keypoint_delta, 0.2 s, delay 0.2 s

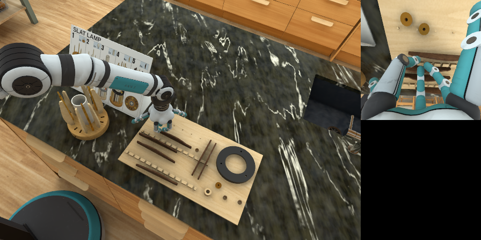R -22 887 550, 0 100 -1, 21 -1 -98, 13, tips 0 -14 147, 113 -36 129, 9 11 147, -9 12 147, -113 -37 129. Base. Camera 954, 6 83 55, 100 -7 0

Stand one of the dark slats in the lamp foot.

R484501509522500501477499497t500499500i500500500m500499500r499500500l500500500 B500500500
